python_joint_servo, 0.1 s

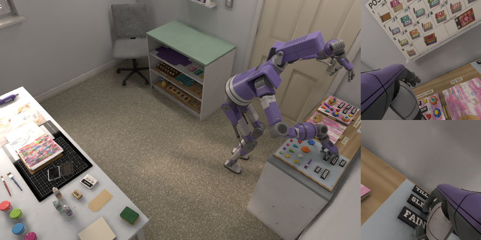R joints 78 41 -65 92 21 -66 67, 614 -202 27, 10 -2 -99, 97 -21 10, 20, tips 17 23 106, 17 71 108, 6 44 75, -10 40 66. L joints 117 44 -46 118 71 -114 60, 477 162 399, 0 0 -100, -100 0 0, 96, tips 15 12 123, 21 -106 124, 4 -106 125, -13 -107 122. Torso joints 397. Base. Camera 321 -1618 1440, -37 59 -72, 84 54 1
right.servo_j([1.357, 0.714, -1.138, 1.611, 0.369, -1.154, 1.170])
right.gripper.move(0.020)
right.move_thumb(0.017, 0.023, 0.106)
right.move_index(0.017, 0.071, 0.108)
right.move_middle(0.006, 0.044, 0.075)
right.move_ring(-0.010, 0.040, 0.066)
left.servo_j([2.044, 0.763, -0.809, 2.065, 1.243, -1.998, 1.045])
left.gripper.move(0.096)
left.move_thumb(0.015, 0.012, 0.123)
left.move_index(0.021, -0.106, 0.124)
left.move_middle(0.004, -0.106, 0.125)
left.move_ring(-0.013, -0.107, 0.122)
torso.move(0.397)
base.move(0.000, 0.000, 0.000)

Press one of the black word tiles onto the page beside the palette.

right.servo_j([1.335, 0.707, -1.140, 1.590, 0.346, -1.126, 1.181])
right.move_thumb(0.017, 0.022, 0.107)
right.move_index(0.017, 0.072, 0.108)
